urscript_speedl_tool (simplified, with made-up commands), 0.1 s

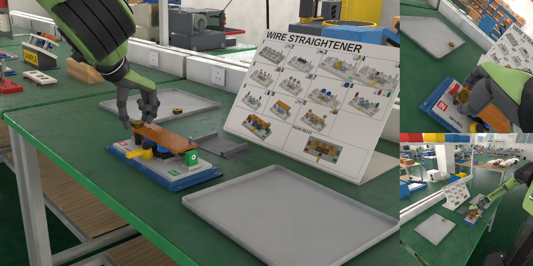R -146 340 986, 1 100 1, 70 -2 72, 42, tips 15 18 125, 24 74 125, 6 75 125, -10 40 66. Base. Camera 423, 0 35 94, 100 -1 0

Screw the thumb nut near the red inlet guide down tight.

speedl(in_tool([-0.005, 0.002, 0.004, -0.08, -0.02, -0.62]), a=5)
rq_move(142)
set_thumb([0.000, 0.000, 0.000])
set_index([0.000, 0.000, 0.000])
set_middle([0.000, 0.000, 0.000])
set_ring([0.000, 0.000, 0.000])
set_base([0.000, 0.000, 0.00])
